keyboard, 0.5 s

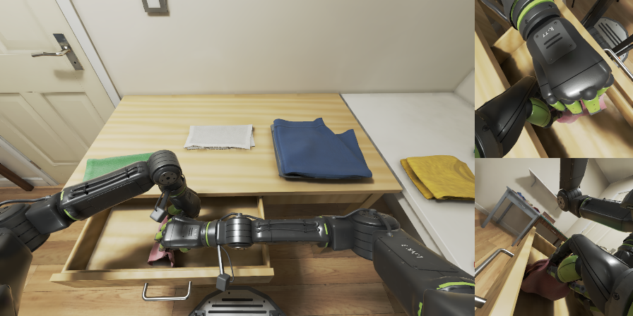R -196 560 170, -61 79 6, -79 -61 0, 3, tips 14 34 125, 22 52 126, 4 53 128, -13 48 123, -27 49 109. L -183 571 248, -54 84 -8, -84 -55 0, 2, tips 15 -30 124, 22 -47 125, 3 -46 124, -13 -47 122, -28 -49 110. Base. Head 0 49. Camera 1346, 0 75 66, 100 0 0

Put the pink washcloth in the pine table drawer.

R> d44 f14 w1 l4 x3 L> d44 f13 l4 x2
